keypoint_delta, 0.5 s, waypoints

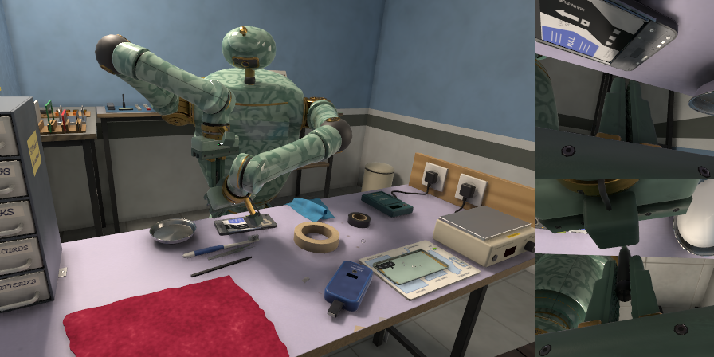R -119 300 779, -1 100 -1, -74 -1 -67, 11. L -116 384 773, -42 74 53, -80 -1 -60, 2. Base. Camera 419, 2 34 94, 100 -5 0

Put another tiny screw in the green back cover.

R501487501490500492506500506 L500500500497500497504500503 B500500500
